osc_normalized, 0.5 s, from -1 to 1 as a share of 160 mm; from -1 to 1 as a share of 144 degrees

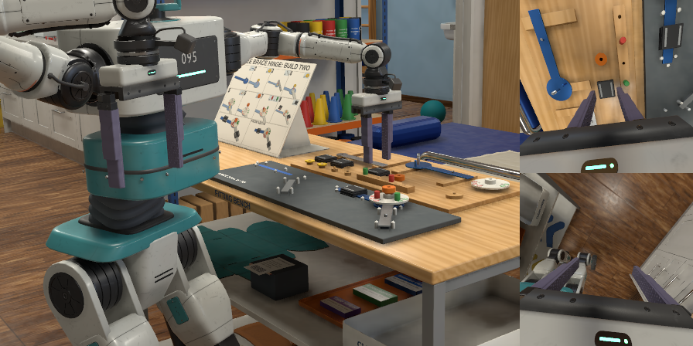R 303 -319 239, 0 0 -100, 0 -100 0, 128. L 274 592 63, 0 0 -100, -41 -91 0, 50. Base. Camera 1107 -1222 522, -53 81 -24, 84 54 -4

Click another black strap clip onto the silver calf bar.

[0.000, 0.000, 0.000, 0.000, 0.000, 0.000, -1.00, 0.000, 0.001, -0.198, 0.000, 0.003, 0.002, 0.21, 0.000, 0.000, 0.000]
